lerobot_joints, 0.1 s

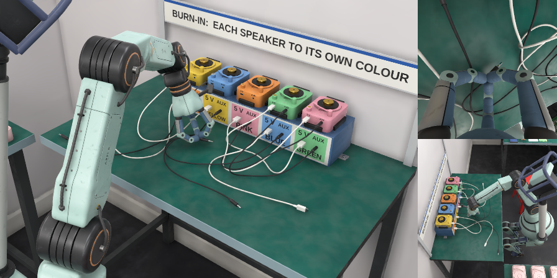R joints -19 10 94 -27 66 164, 495 64 24, 10 -33 -94, -70 -69 17, 2, tips 0 -9 131, 8 2 131, -8 6 134. Torso joints 11. Base. Camera -481 -704 828, 67 50 -54, 60 -80 1
{"j1.pos": -19.2, "j2.pos": 9.5, "j3.pos": 94.4, "j4.pos": -27.0, "j5.pos": 66.2, "j6.pos": 164.2, "grip.pos": 1, "thumb_x.pos": 0.0, "thumb_y.pos": -8.7, "thumb_z.pos": 131.3, "index_x.pos": 8.1, "index_y.pos": 1.7, "index_z.pos": 131.3, "middle_x.pos": -7.6, "middle_y.pos": 6.4, "middle_z.pos": 133.6, "t1.pos": 11.4, "forward.pos": 0.0, "left.pos": 0.0, "turn_left.pos": 0.0}

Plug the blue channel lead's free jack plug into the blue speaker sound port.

{"j1.pos": -19.6, "j2.pos": 9.0, "j3.pos": 93.0, "j4.pos": -26.7, "j5.pos": 68.2, "j6.pos": 163.6, "grip.pos": 0, "thumb_x.pos": 0.0, "thumb_y.pos": -4.7, "thumb_z.pos": 129.3, "index_x.pos": 0.7, "index_y.pos": 1.0, "index_z.pos": 127.1, "middle_x.pos": 0.3, "middle_y.pos": -0.3, "middle_z.pos": 127.1, "t1.pos": 11.4, "forward.pos": 0.0, "left.pos": 0.0, "turn_left.pos": 0.0}
